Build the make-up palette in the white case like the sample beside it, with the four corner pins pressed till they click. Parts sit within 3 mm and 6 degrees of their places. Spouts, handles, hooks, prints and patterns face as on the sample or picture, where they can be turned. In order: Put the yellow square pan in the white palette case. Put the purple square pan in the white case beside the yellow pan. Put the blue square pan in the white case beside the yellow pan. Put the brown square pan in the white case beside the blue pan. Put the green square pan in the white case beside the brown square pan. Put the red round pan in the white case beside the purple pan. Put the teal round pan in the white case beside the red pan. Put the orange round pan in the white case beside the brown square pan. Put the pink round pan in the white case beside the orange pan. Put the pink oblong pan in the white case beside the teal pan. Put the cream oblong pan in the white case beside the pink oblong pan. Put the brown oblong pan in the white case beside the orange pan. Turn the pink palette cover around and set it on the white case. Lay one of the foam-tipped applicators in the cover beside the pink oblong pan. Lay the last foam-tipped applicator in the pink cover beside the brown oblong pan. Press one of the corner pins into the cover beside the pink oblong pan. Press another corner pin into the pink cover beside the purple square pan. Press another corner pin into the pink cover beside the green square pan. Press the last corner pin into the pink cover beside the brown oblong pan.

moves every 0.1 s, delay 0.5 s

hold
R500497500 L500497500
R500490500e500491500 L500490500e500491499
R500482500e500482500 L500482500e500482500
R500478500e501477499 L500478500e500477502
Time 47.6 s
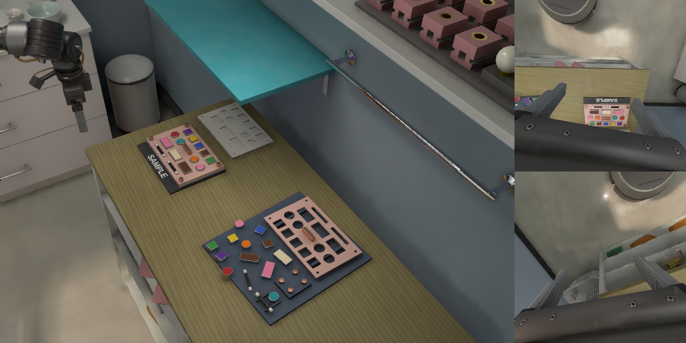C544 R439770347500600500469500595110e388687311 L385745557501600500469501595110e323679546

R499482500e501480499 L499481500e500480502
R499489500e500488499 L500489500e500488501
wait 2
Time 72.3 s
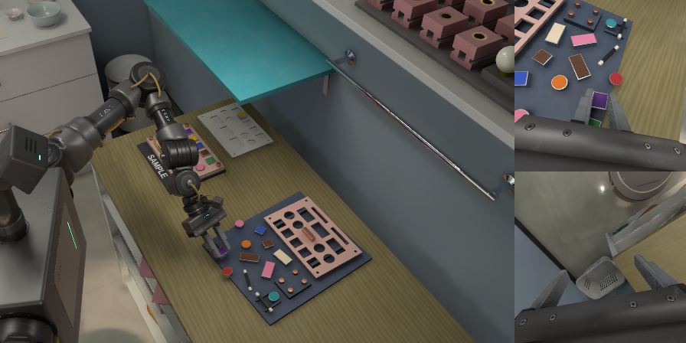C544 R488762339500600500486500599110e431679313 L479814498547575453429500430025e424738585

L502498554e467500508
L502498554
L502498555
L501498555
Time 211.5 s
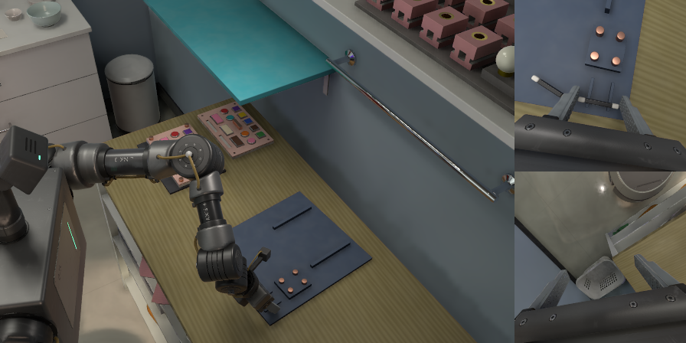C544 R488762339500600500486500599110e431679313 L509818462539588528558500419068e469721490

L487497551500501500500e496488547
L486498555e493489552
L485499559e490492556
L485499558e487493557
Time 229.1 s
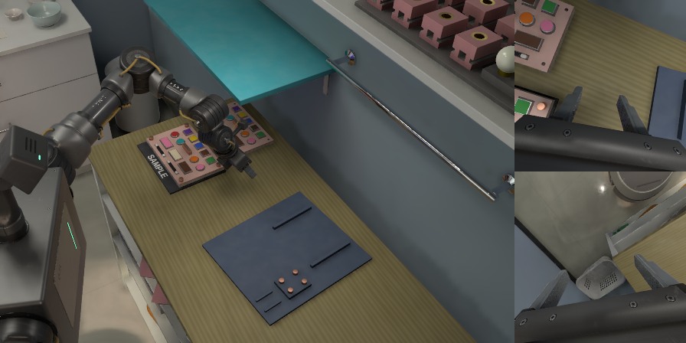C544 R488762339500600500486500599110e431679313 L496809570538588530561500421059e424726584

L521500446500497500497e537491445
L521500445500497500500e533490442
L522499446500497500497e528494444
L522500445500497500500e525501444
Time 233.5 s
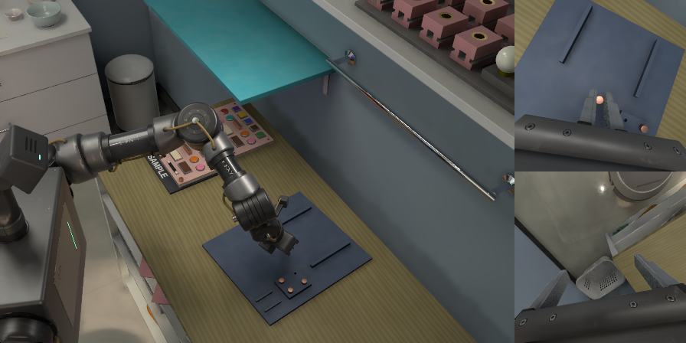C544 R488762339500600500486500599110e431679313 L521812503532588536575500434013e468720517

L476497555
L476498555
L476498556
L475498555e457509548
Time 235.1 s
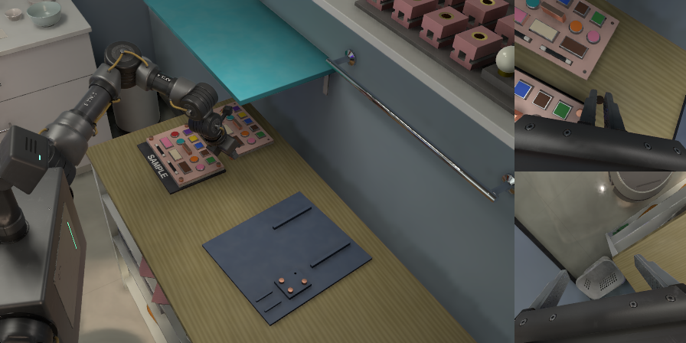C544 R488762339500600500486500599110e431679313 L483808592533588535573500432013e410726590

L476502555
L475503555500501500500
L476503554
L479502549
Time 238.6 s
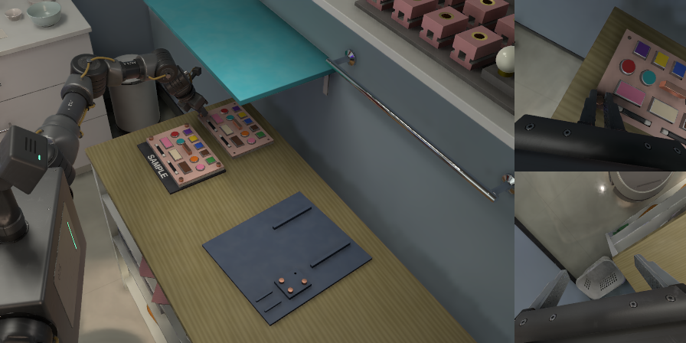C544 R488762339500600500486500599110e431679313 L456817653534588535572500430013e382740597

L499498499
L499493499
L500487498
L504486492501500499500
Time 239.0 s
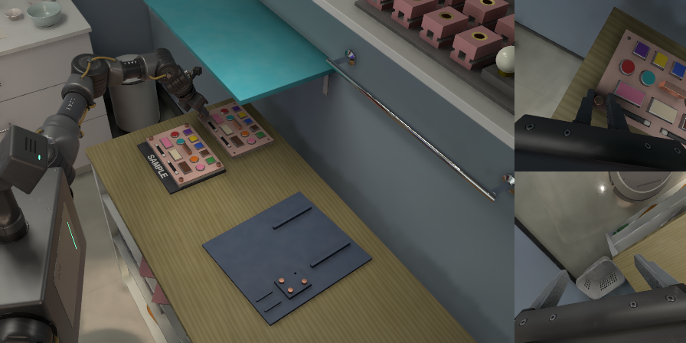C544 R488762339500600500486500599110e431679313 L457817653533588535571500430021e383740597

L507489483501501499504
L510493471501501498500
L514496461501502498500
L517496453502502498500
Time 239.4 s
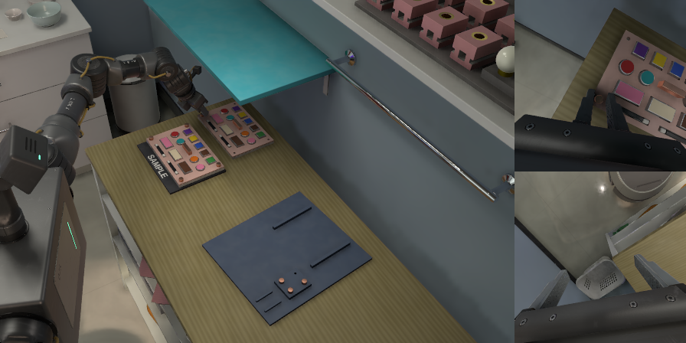C544 R488762339500600500486500599110e431679313 L456815653533588535571500430021e382740597

L519496448502502498500
L520495446502502498500
L520496446
L520496446501502499500
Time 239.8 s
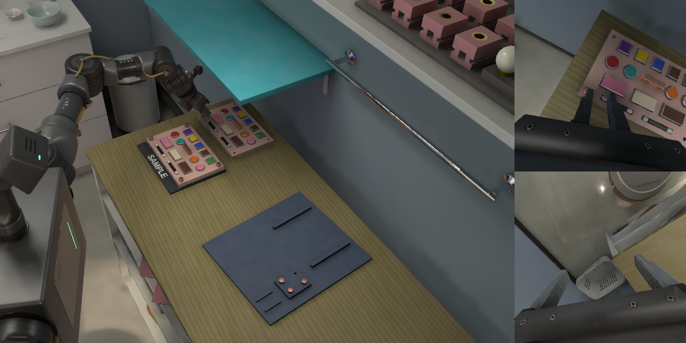C544 R488762339500600500486500599110e431679313 L459811645536586535571500429025e379740598

L521496445501502498500e524491498
L521498445502502498500e530489497
L520498446502502498500e535486495
L520500446502502498500
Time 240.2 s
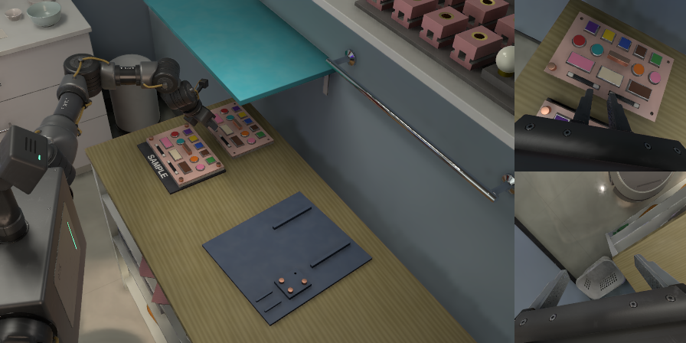C544 R488762339500600500486500599110e431679313 L467809624539584537569500428025e378740598

L520500447501502498500
L520500446501502498500
L520500446501502498500
L521500445502502498500
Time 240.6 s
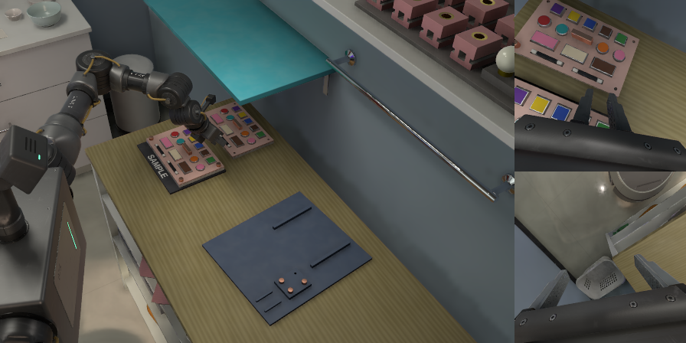C544 R488762339500600500486500599110e431679313 L475808603542582538567500426025e388737597

L521500445e562481468
L520500445501501499500e564475459
L520499446502501498500e561472453
L520499446502502498500e558476446
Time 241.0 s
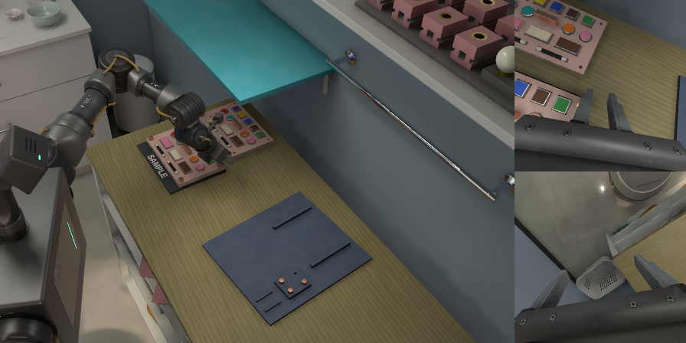C544 R488762339500600500486500599110e431679313 L482808581545580539565500424025e405732593

L520499447502502498500e553476441
L520499447501502498500e547480438
L520500446501501498500e542481434
L520500446501501498500e536488434
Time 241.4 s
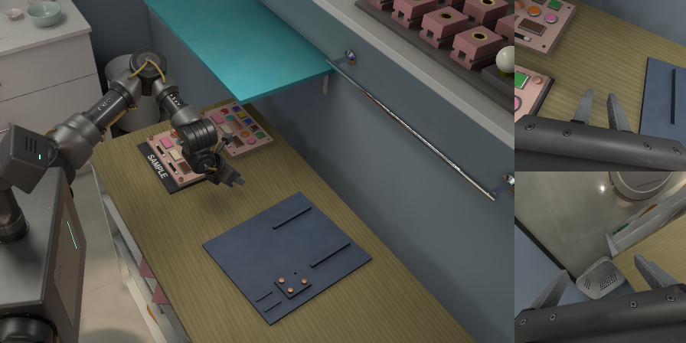C544 R488762339500600500486500599110e431679313 L490808559548578539564500423025e429725581

L520500446502502498500e530494436
L520500446502502498500e524492435
L520500446502502498500e519494436
L520501446501502498500e515501441
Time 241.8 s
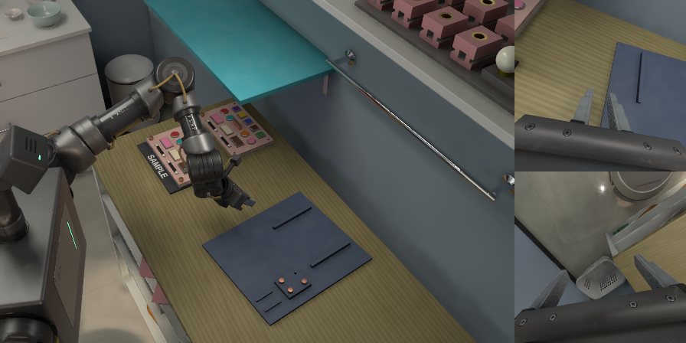C544 R488762339500600500486500599110e431679313 L498808538551576540561500421025e450716557

L519502446501502498500
L520503446501502498500e508506443
L520503446502502498500e504504439
L518502451502502497500e501505447
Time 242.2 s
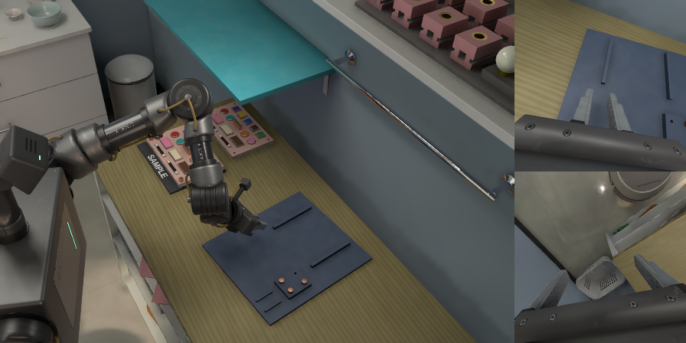C544 R488762339500600500486500599110e431679313 L506808516554573541560500420025e463712531

L515501459501502497500e500509460
L511502471501502498500
L507501481
L503500490500501499500
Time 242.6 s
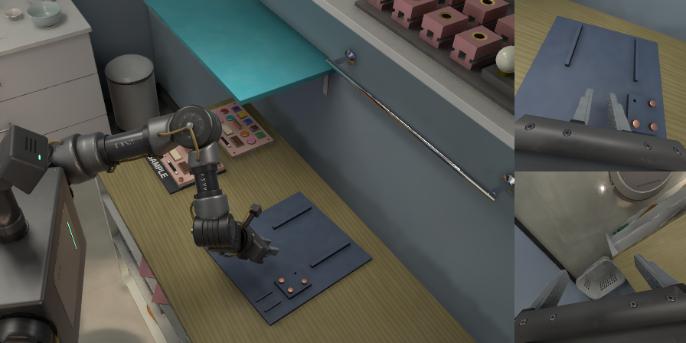C544 R488762339500600500486500599110e431679313 L513809494557571541558500418025e468714508

hold
L500500500
hold
hold
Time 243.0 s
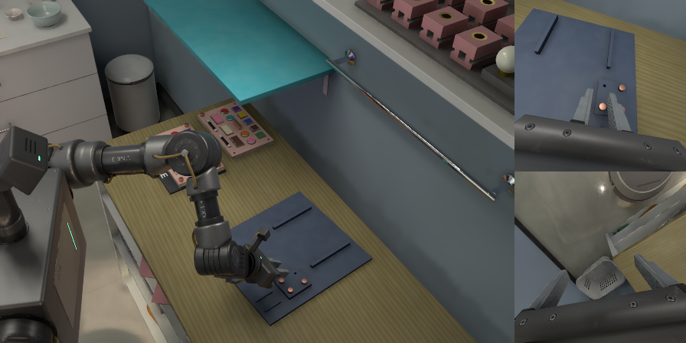C544 R488762338500600500486500599110e431679313 L518810480560569541556500417025e468716490

hold
L507498499
L516497497
L525496495
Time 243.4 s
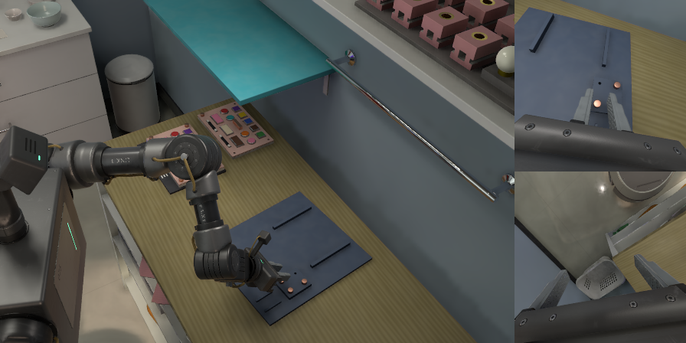C544 R488762339500600500486500599110e431679313 L519810477561568540555500417025e467717488

L529496493
L526496494e503512498
L518498496e503511501
L509499499e502506502
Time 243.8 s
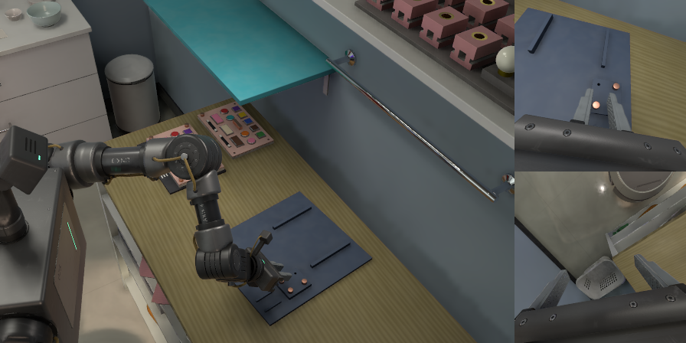C544 R488762339500600500486500599110e431679313 L521810477561568540555500417025e468717488

Le501502500
hold
hold
L500504500
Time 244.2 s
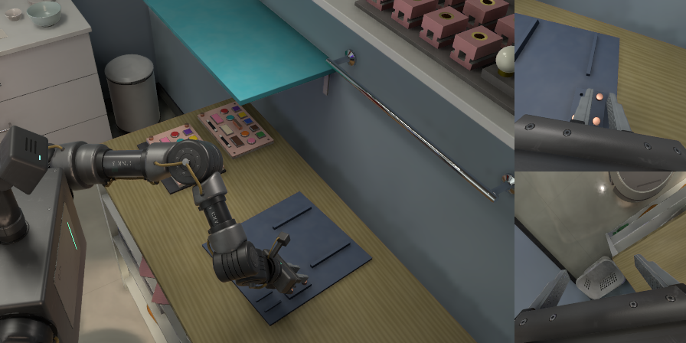C544 R488762339500600500486500599110e431679313 L531808475560568541556500417025e468720487

L500508500
L499511500
L499511500
L500509500
L500506500e502509502
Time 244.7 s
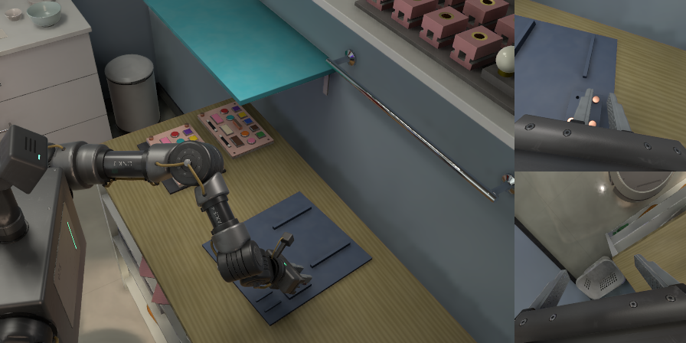C544 R488762339500600500486500599110e431679313 L533808475561568540555500417025e469722487

L500503500
hold
hold
L500500500500500500475
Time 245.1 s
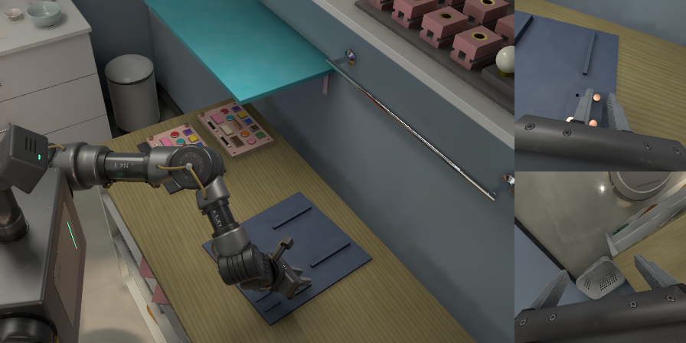C544 R488762339500600500486500599110e431679313 L533811475561568540555500417025e469725487

hold
hold
hold
L500498500
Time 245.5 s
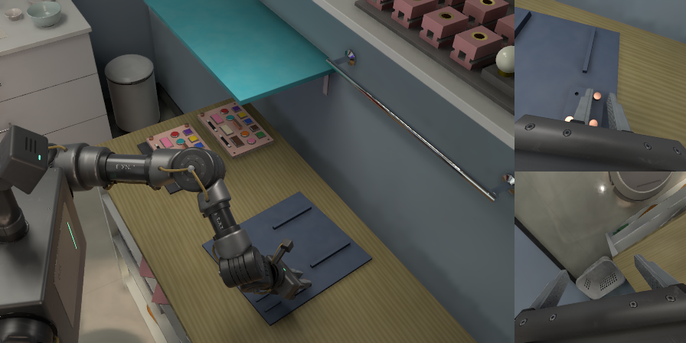C544 R488762339500600500486500599110e431679313 L533814474561568540555500417025e470727487

L499493500
L499487502
L497487509
L495490519
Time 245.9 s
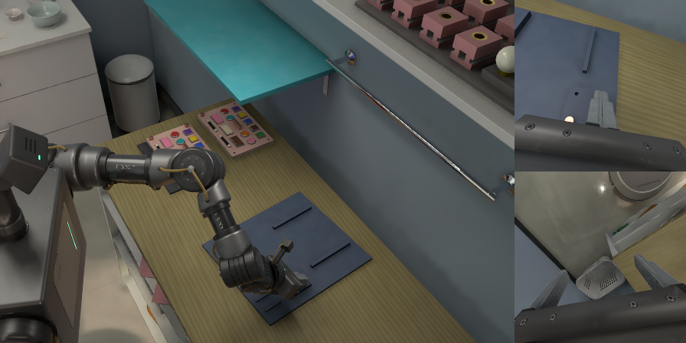C544 R488762339500600500486500599110e431679313 L533814474561568540555500417000e470727487

L492494531
L490498541
L487500550
L486500555
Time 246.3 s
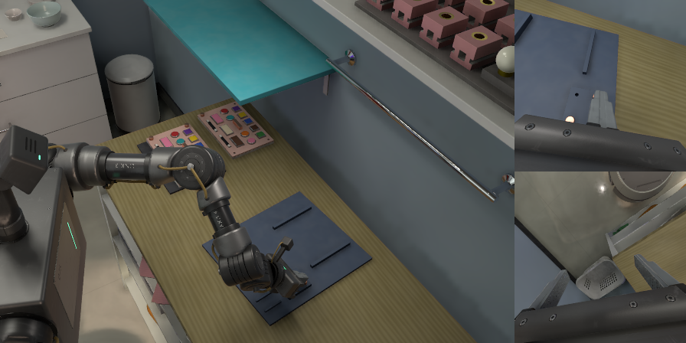C544 R488762339500600500486500599110e431679313 L533811474561568540555500417000e469725488

L485499557500501500500e493489550
L485499557e490489549
L485499557e487495556
L485500557e483503564
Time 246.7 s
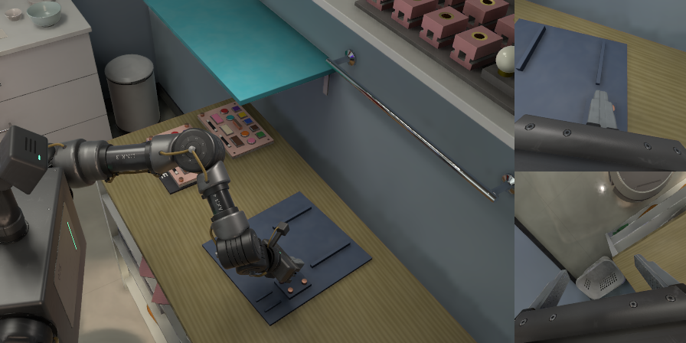C544 R488762339500600500486500599110e431679313 L530808485561568540555500417000e469721498

L485500558e478509568
L485500558e473512568
L485500556500501500500e467516568
L485500556e461520567
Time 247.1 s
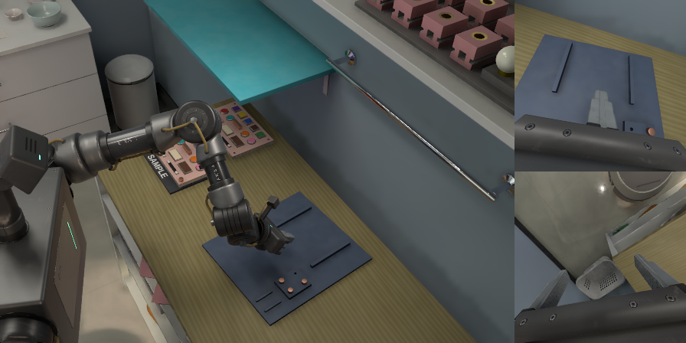C544 R488762339500600500486500599110e431679313 L525808504561568540555500416000e467716518

L485500557e455521564
L485500557e453514555
L486499556e449515550
L485499556e447516545
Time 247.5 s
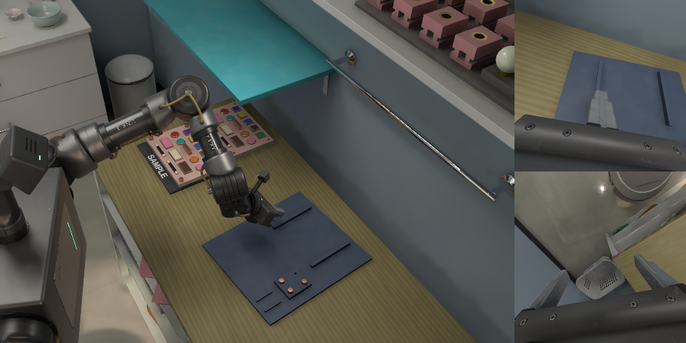C544 R488762339500600500486500599110e431679313 L519808530561568540554500416000e459719544

L485499556500501500500
L485499557
L485499557
L485500556
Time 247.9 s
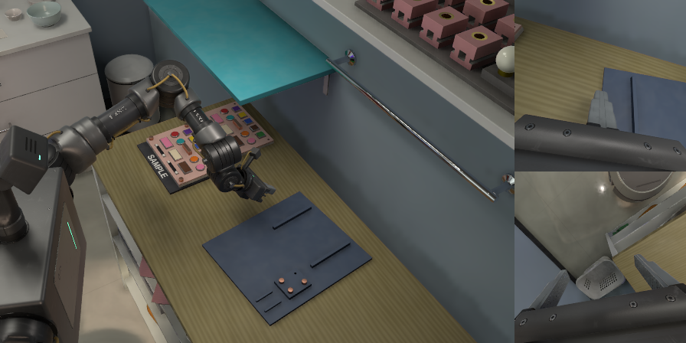C544 R488762339500600500486500599110e431679313 L513808553562568539554500416000e442726570

L485500556e459507517
L486500556500501500500
L486499556e464511511
L485499557
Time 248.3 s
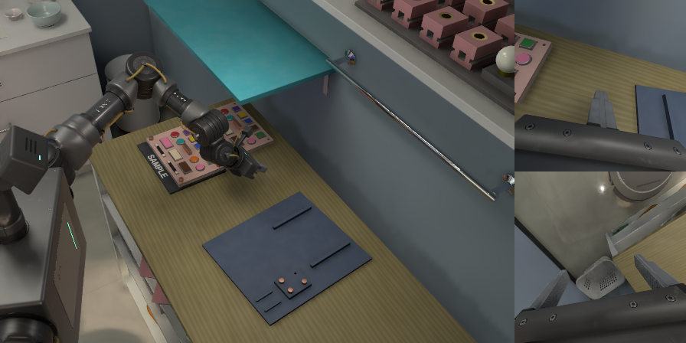C544 R488762339500600500486500599110e431679313 L508808575562568539553500415000e422731586

L484499557
L485499556
L486499556
L486499556
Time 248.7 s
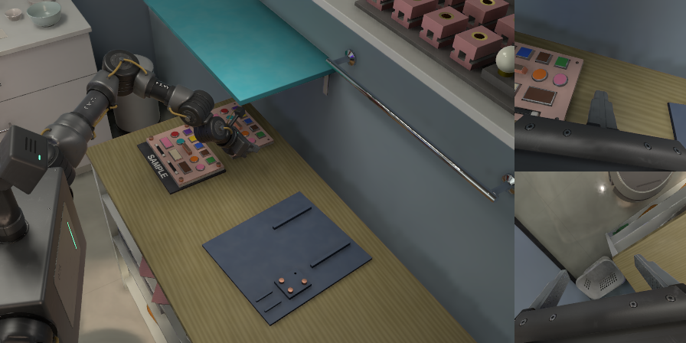C544 R488762339500600500486500599110e431679313 L502808598562568539553500415000e405734593

L485500557500501500500
L485500556
L485502556
L486504555
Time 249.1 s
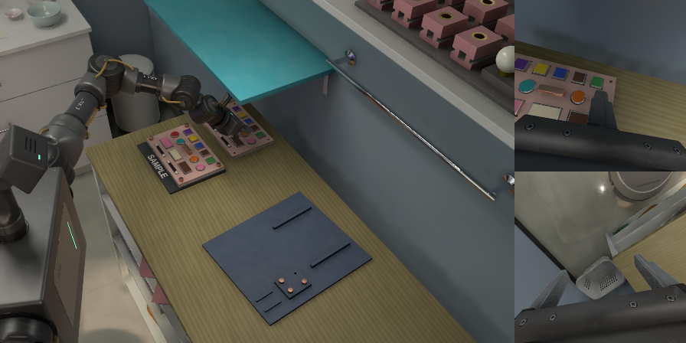C544 R488762339500600500486500599110e431679313 L496807621562569538553500415000e394738596

L487506550
L489506543
L491507532501500500500
L494507522
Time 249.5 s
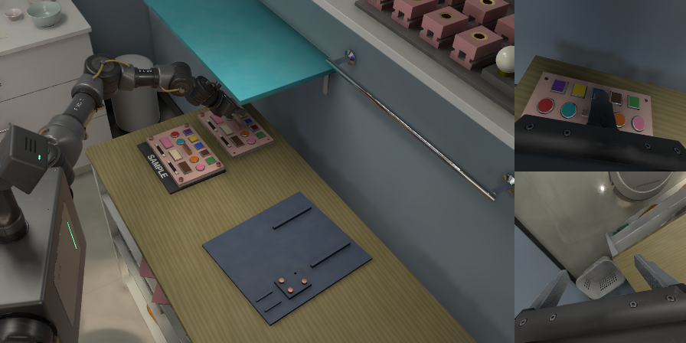C544 R488762339500600500486500599110e431679313 L491807644562569537552500414000e391740596

L497505511
hold
hold
hold
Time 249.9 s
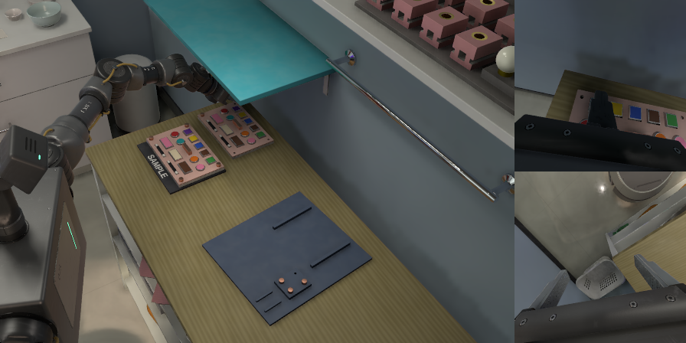C544 R488762339500600500486500599110e431679313 L486809662563569537551499414000e399743595

L501499491500500500525
L504499481
L506497467e476485507
L508496457
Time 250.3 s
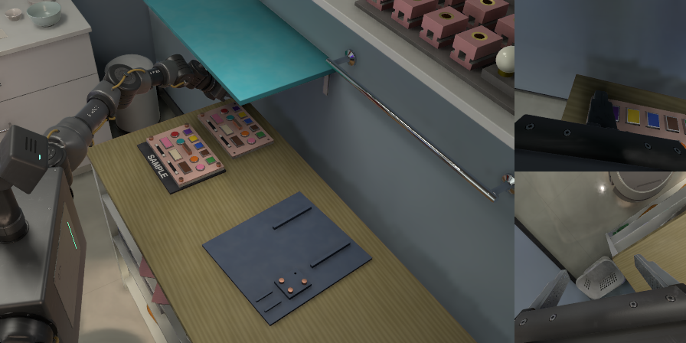C544 R488762339500600500486500599110e431679313 L485812669563568537551500414000e404746594

L510496448
L511497443500499500500
L512496441
L512496440
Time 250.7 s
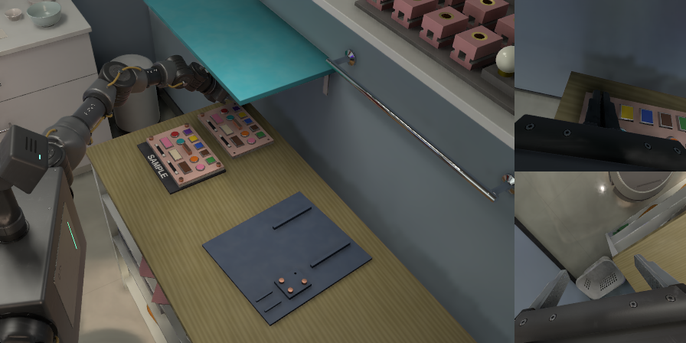C544 R488762339500600500486500599110e431679313 L485811665563568538551500414011e400745595

L512496440
L511497440
L512498440e513493498
L512499441
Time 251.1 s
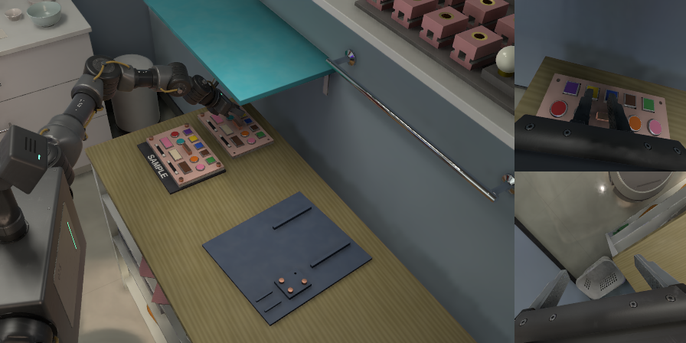C544 R488762339500600500486500599110e431679313 L489810644562568539552500415025e391741597

L512499442
L511500441499499500500
L512500441
L512500441
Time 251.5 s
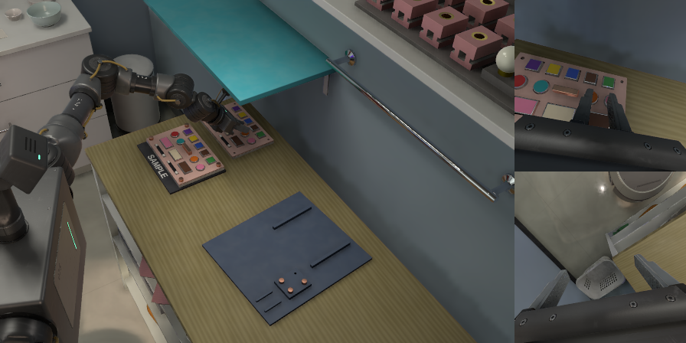C544 R488762339500600500486500599110e431679313 L493808620562568539552500415025e390740597

L512500441e548488484
L512500441
L512500441
L511500440500499501500
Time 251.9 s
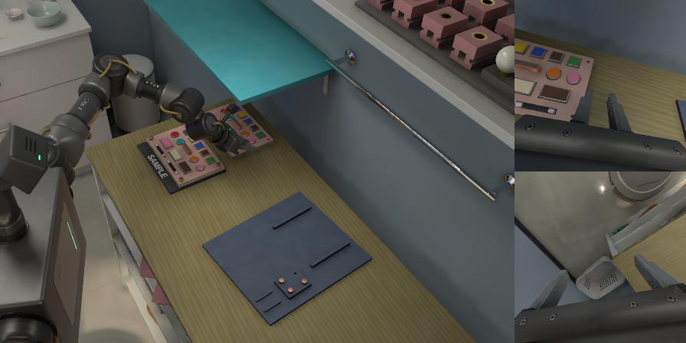C544 R488762339500600500486500599110e431679313 L498808596562568539553500415025e398738595

L511500441
L512500441500499500500e563484449
L512500440e561478440
L512499441e557473430
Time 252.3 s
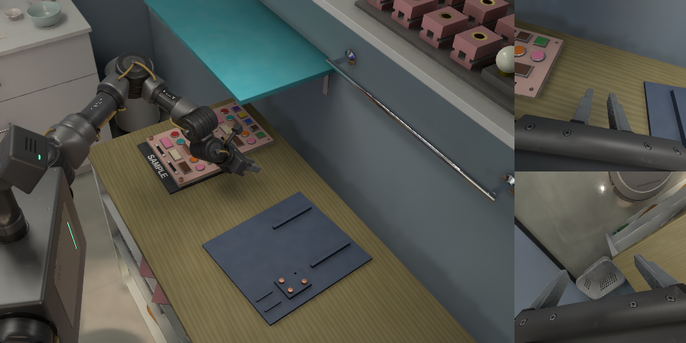C544 R488762339500600500486500599110e431679313 L502808573562568538553499415025e416734589

L511499440500499500500e550472424
L511499441e542474420
L511499441500499500500e533480424
L511500441e525486427
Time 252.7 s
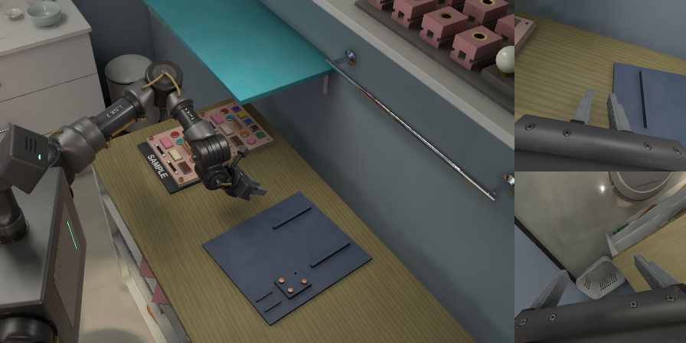C544 R488762339500600500486500599110e431679313 L506808549562568539553500415025e439730573

L512502440e519492428
L512503440500499500500e514497432
L511503440e509499432
L511502441e504499437
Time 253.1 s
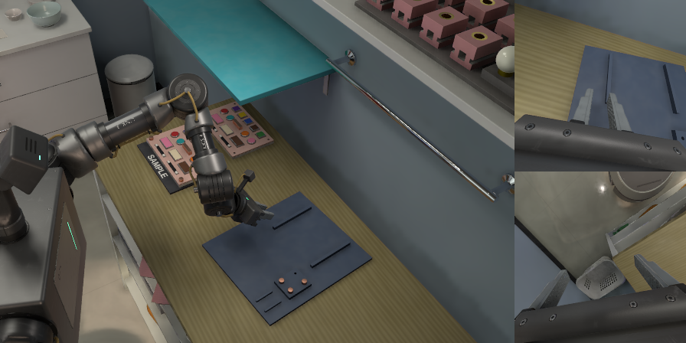C544 R488762339500600500486500599110e431679313 L511808525562568540554500416025e459719544

L510502447
L508502456
L506502467
L504501478
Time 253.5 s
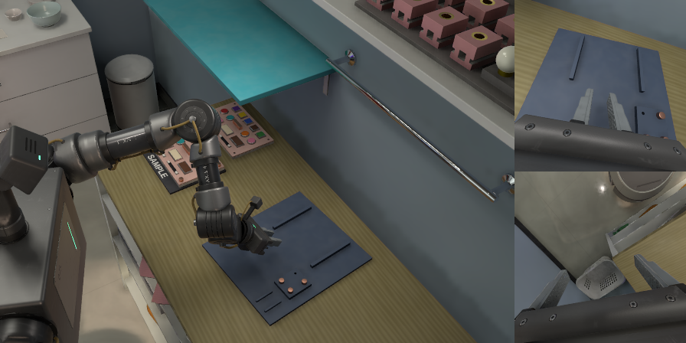C544 R488762339500600500486500599110e431679313 L515809502561568540555500417025e467716516

L502500489500500500500
L501500496
hold
hold
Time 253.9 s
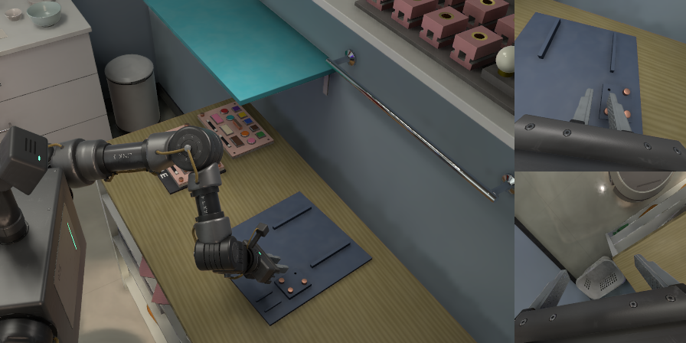C544 R488762339500600500486500599110e431679313 L518810483561568541555500417025e468717494

hold
L500503500
L499508500
L499511500
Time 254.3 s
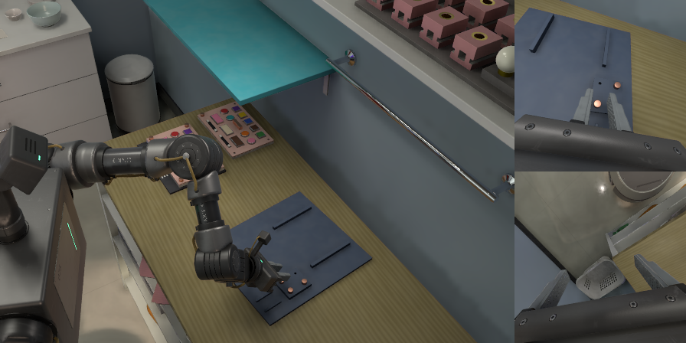C544 R488762339500600500486500599110e431679313 L519810477561568541555500417025e468719489

L500511500
L500509500
L500507500
hold
hold
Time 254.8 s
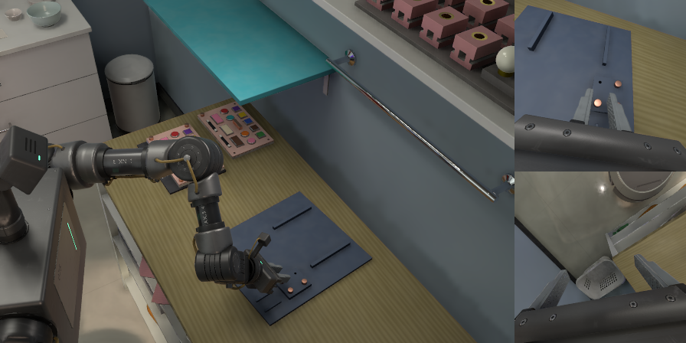C544 R488762339500600500486500599110e431679313 L519811477561568541555500417025e468720489

hold
L499500500500500500475
hold
hold
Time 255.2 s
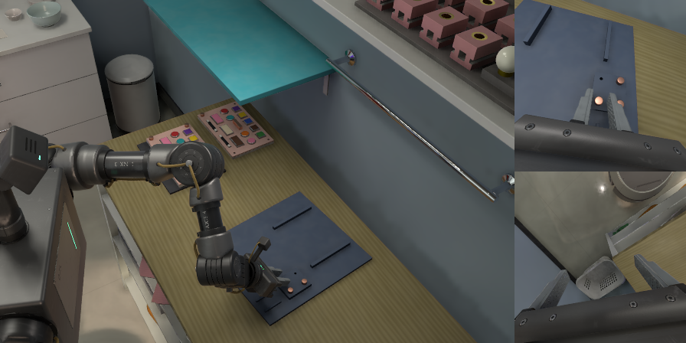C544 R488762339500600500486500599110e431679313 L519815477561568541555500417025e469723488

hold
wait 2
L500496500
L500490500
L499486506
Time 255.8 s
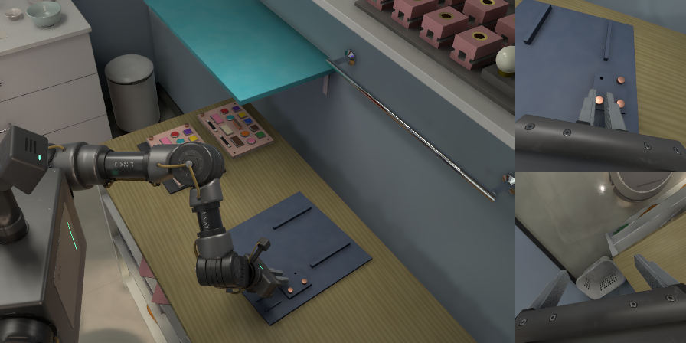C544 R488762339500600500486500599110e431679313 L519816477561568541555500417013e469723488

L497488514
L495493526e499486521
L493497538
L491498548
L489498555
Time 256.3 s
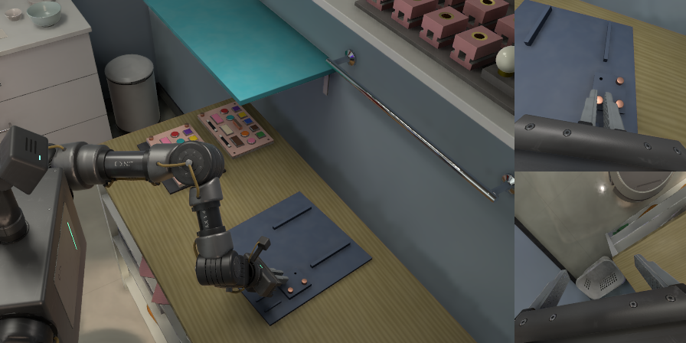C544 R488762339500600500486500599110e431679313 L519814477561568541555500417012e469722488

L489498559
L489498560e491491556
L488499559500501501500e487492558
L488498560e482500568
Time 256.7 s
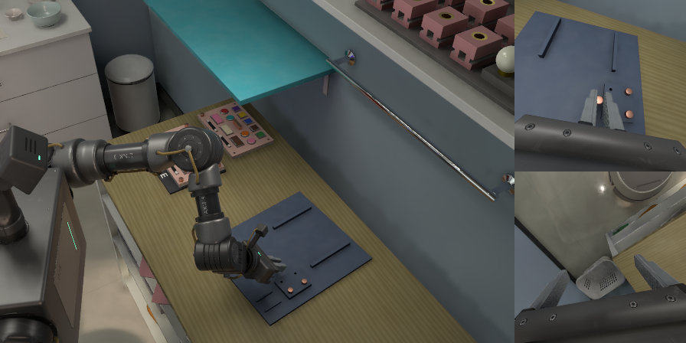C544 R488762339500600500486500599110e431679313 L518811486561568541555500417012e468717496

L488498560e476510577
L488499559e469516579
L488500560e460519580
L488499559e452522577
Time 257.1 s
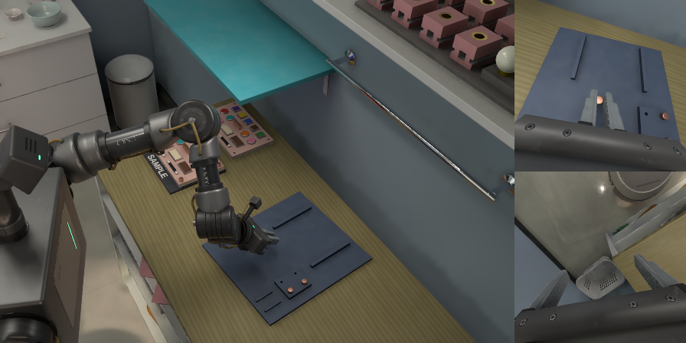C544 R488762339500600500486500599110e431679313 L514810509561568540555500417012e467714517

L489499559500501499500e444529574
L488499560e437528567
L488499561e436520555
L488498560e438515544
